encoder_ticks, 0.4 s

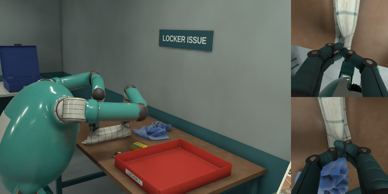R joints 99 29 -59 84 84 -83 -17, 509 88 898, 0 31 -95, 0 95 31, 0, tips 0 1 142, 12 -3 143, -12 4 146. L joints 114 39 -80 129 -80 100 25, 297 82 900, 0 33 -94, 0 -94 -33, 0, tips 0 9 145, 12 -1 146, -12 -1 146. Torso joints 417. Base. Camera -361 -1403 1472, 55 80 -23, 83 -56 3
3174,2380,1374,3001,3004,1101,1852,0,0,1,142,12,-3,143,-12,4,146,3346,2494,1133,3520,1141,3181,2328,0,0,9,145,12,-1,146,-12,-1,146,417,0,0,2048

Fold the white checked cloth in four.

3025,2502,1410,3102,3003,1205,1770,0,0,23,126,12,-21,132,-12,-20,132,3371,2289,1022,3325,1131,3167,2330,0,0,-23,124,12,23,131,-12,23,132,417,0,0,2048
